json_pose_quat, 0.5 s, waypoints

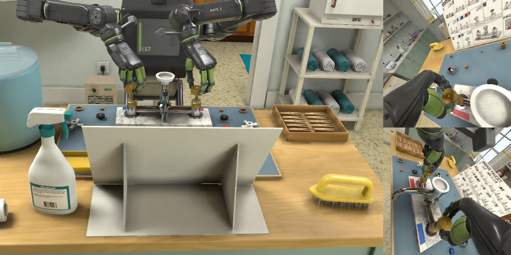R 491 -97 135, 0 1 -100, 72 69 0, 31, tips 14 24 124, 24 70 125, 5 70 125, -10 43 56, -22 42 51. L 493 107 134, 1 0 -100, -77 -63 0, 31, tips 15 -24 124, 24 -69 126, 6 -70 125, -10 -43 56, -22 -42 51. Base. Camera 1774 -72 744, -86 11 -50, 9 99 7
{"right": {"position": [0.491, -0.097, 0.135], "rotation": [0.001, -0.391, -0.920, -0.003], "gripper": 0.031, "thumb": [0.014, 0.024, 0.124], "index": [0.024, 0.070, 0.125], "middle": [0.005, 0.070, 0.125], "ring": [-0.010, 0.043, 0.056], "little": [-0.022, 0.042, 0.051]}, "left": {"position": [0.493, 0.107, 0.134], "rotation": [0.001, -0.904, 0.427, -0.003], "gripper": 0.031, "thumb": [0.015, -0.024, 0.124], "index": [0.024, -0.069, 0.126], "middle": [0.006, -0.070, 0.125], "ring": [-0.010, -0.043, 0.056], "little": [-0.022, -0.042, 0.051]}, "base": [0.000, 0.000, 0.000]}

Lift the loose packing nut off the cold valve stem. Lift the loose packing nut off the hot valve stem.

{"right": {"position": [0.531, -0.109, 0.167], "rotation": [0.001, -0.500, -0.866, 0.000], "gripper": 0.016, "thumb": [0.018, 0.054, 0.114], "index": [0.022, 0.053, 0.120], "middle": [0.005, 0.056, 0.120]}, "left": {"position": [0.524, 0.117, 0.170], "rotation": [0.001, -0.806, 0.592, -0.001], "gripper": 0.016, "thumb": [0.018, -0.052, 0.115], "index": [0.021, -0.053, 0.120], "middle": [0.006, -0.056, 0.120], "little": [-0.021, -0.042, 0.051]}}
